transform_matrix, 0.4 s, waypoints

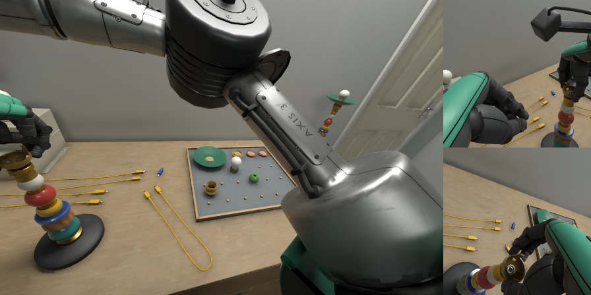R 527 45 269, -1 -1 -100, 58 -82 0, 33, tips 15 22 124, 24 69 125, 6 69 125, -10 43 56, -22 42 51. L 565 209 317, -23 -57 -79, -73 63 -25, 0, tips 14 -43 124, 22 -52 126, 4 -52 125, -12 -51 122, -28 -53 109. Base. Head -41 24. Camera 172 -60 473, 58 -60 -55, -64 -76 15
right matrix: 0.815 0.579 -0.008 0.527 0.579 -0.815 -0.006 0.045 -0.009 0.000 -1.000 0.269; gripper: 0.033; thumb: 0.015 0.022 0.124; index: 0.024 0.069 0.125; middle: 0.006 0.069 0.125; ring: -0.010 0.043 0.056; little: -0.022 0.042 0.051
left matrix: -0.641 -0.733 -0.229 0.565 -0.519 0.633 -0.574 0.209 0.566 -0.249 -0.786 0.317; gripper: 0.000; thumb: 0.014 -0.043 0.124; index: 0.022 -0.052 0.126; middle: 0.004 -0.052 0.125; ring: -0.012 -0.051 0.122; little: -0.028 -0.053 0.109
base: 0.000 0.000 0.000
head: -0.714 0.418

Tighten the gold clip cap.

right matrix: -0.016 1.000 -0.007 0.527 1.000 0.016 -0.009 0.044 -0.009 -0.007 -1.000 0.268; gripper: 0.044; thumb: 0.014 0.016 0.124; index: 0.023 0.076 0.125; middle: 0.006 0.075 0.125; ring: -0.010 0.043 0.058; little: -0.021 0.041 0.051
left matrix: -0.641 -0.733 -0.229 0.565 -0.519 0.634 -0.574 0.209 0.566 -0.248 -0.786 0.317; thumb: 0.015 -0.046 0.123; index: 0.021 -0.048 0.125; ring: -0.012 -0.052 0.122
